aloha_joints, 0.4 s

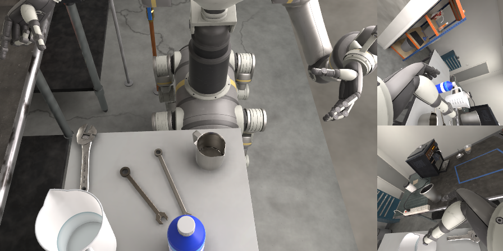R joints 35 115 9 128 -108 85 -8, 521 -418 376, 90 1 -43, -18 -91 -38, 61, tips 13 -11 103, 13 89 104, 5 37 63, -9 33 56, -18 32 50. L joints 37 24 16 132 68 -75 95, 562 181 269, 26 -96 8, -92 -22 33, 81, tips 13 10 103, 18 -89 104, 3 -89 105, -11 -90 102, -24 -88 86. Torso joints 208. Camera 1018 -126 858, -55 3 -84, 4 100 0
[0.640, 0.420, 0.280, 2.305, 1.185, -1.301, 1.664, 1.00, 0.013, 0.010, 0.103, 0.018, -0.089, 0.104, 0.003, -0.089, 0.105, -0.011, -0.090, 0.102, -0.024, -0.088, 0.086, 0.603, 2.008, 0.166, 2.237, -1.879, 1.478, -0.133, 0.75, 0.013, -0.011, 0.103, 0.013, 0.089, 0.104, 0.005, 0.037, 0.063, -0.009, 0.033, 0.056, -0.018, 0.032, 0.050, 0.208]

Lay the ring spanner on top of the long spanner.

[0.641, 0.420, 0.278, 2.304, 1.183, -1.300, 1.665, 1.00, 0.013, 0.010, 0.103, 0.018, -0.089, 0.104, 0.003, -0.089, 0.105, -0.011, -0.090, 0.102, -0.024, -0.088, 0.086, 0.856, 1.793, -0.157, 2.245, -2.030, 1.548, -0.248, 0.75, 0.013, -0.010, 0.103, 0.014, 0.089, 0.104, 0.005, 0.036, 0.063, -0.009, 0.033, 0.056, -0.018, 0.032, 0.050, 0.208]
